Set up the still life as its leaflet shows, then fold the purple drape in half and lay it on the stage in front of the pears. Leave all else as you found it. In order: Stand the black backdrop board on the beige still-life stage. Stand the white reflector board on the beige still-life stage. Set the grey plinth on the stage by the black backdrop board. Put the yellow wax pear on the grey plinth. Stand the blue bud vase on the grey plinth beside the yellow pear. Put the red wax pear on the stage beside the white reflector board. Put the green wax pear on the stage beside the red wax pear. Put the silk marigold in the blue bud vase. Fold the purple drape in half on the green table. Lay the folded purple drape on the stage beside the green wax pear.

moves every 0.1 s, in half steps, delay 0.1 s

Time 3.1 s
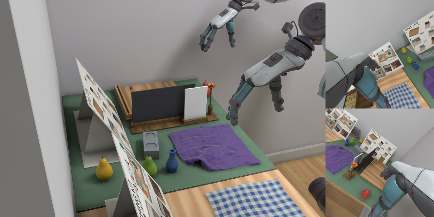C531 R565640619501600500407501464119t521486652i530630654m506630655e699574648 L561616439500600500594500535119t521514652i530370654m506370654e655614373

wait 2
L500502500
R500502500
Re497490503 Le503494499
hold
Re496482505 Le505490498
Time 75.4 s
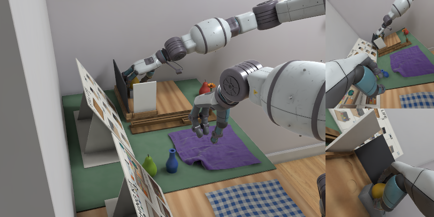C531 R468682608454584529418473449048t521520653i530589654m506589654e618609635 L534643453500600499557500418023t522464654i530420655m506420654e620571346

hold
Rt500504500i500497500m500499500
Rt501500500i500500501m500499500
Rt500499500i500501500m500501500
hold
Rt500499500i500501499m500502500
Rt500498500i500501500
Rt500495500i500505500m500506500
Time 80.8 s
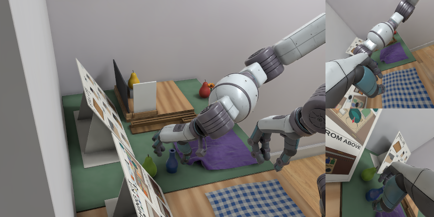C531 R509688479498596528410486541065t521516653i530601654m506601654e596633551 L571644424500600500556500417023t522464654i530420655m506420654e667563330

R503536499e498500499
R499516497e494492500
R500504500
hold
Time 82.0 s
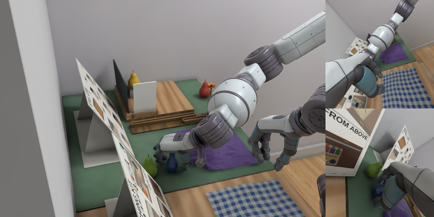C531 R510696480498596528410487541051t521522653i530594654m506594654e596632551 L571644425500600500556500417023t522464654i530420655m506420654e667563330

Rt500503500i500495500m500495500
Rt500503500i500495500m500495500
Rt500503500i500495500m500495500
Rt500504500i500495500m500495500
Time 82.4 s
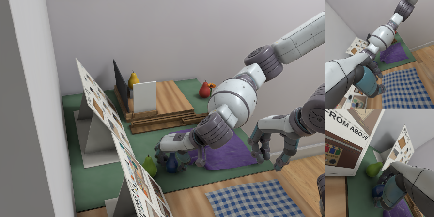C531 R510696480498596528410487541041t522525653i530587654m506587654e596632551 L571644424500600500556500417023t522464654i530420655m506420654e667563330

Ri500495500m500496500
Rt500504500i500495500m500496500
Rt500499500i500501500m500495500
Rt500501500i500499500m499500500
Rt500505499i500497499m500500499
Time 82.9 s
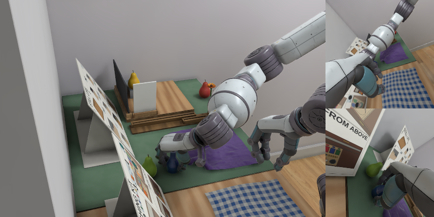C531 R510695480498596528410487541036t521526653i530584655m506582655e596632551 L571644424500600500556500417023t522464654i530420655m506420654e667563330

Rt500508499i500495499
Rt500506499i500497499
Ri499496499m500498500
hold
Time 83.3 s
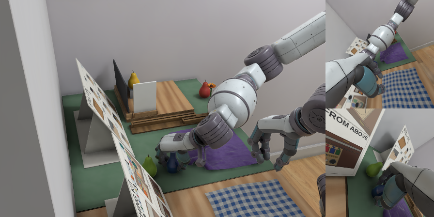C531 R510696480498596528410487541035t521528653i530583655m506584654e596632551 L571644424500600500556500417023t522464654i530420655m506420654e667563330

hold
R501480509
R500460523500498500500t501506499
R503450552
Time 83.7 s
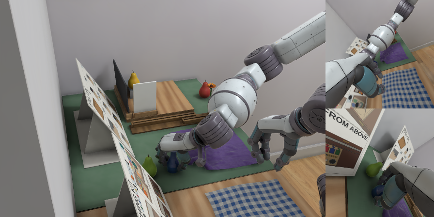C531 R510693481498596528410487541035t521528653i529583654m506583654e595631554 L571644424500600500556500417023t522464654i530420655m506420654e667563330

R507454579500498500500i500495499e498488586
R508458594t500507499m500498499e503488601
R508460600501496498500e509488601
R509466601501496498500e516488601
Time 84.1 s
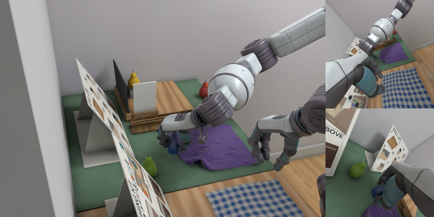C531 R511683498497596528409486539034t521528653i530583654m506583654e596629575 L571644425500600500556500417023t522464654i530420655m506420654e667563330

R508464600e516484599
R509466601501498498500e520482596
R509466601501496498500e524480595
R508464600e527476592
